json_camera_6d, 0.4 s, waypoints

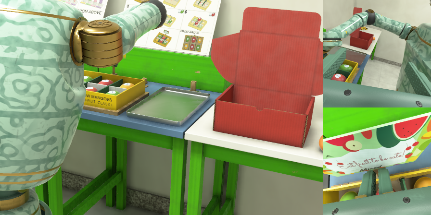R -187 -174 1781, 24 46 85, 92 18 -36, 7. L -501 -313 1464, 96 19 -22, -27 32 -91, 110. Base. Camera 1334, 4 -94 -34
{"right": {"position": [-0.187, -0.174, 1.781], "rotation": [0.318, -0.867, 0.382, 0.916, 0.178, -0.359], "gripper": 0.007}, "left": {"position": [-0.501, -0.313, 1.464], "rotation": [0.104, -0.930, -0.353, -0.267, 0.316, -0.910], "gripper": 0.110}, "base": [0.000, 0.000, 0.000]}

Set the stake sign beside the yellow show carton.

{"right": {"position": [-0.187, -0.164, 1.784], "rotation": [0.313, -0.862, 0.398, 0.919, 0.170, -0.356], "gripper": 0.000}, "left": {"position": [-0.500, -0.313, 1.464], "rotation": [0.103, -0.930, -0.354, -0.267, 0.317, -0.910], "gripper": 0.110}, "base": [0.000, 0.000, 0.000]}
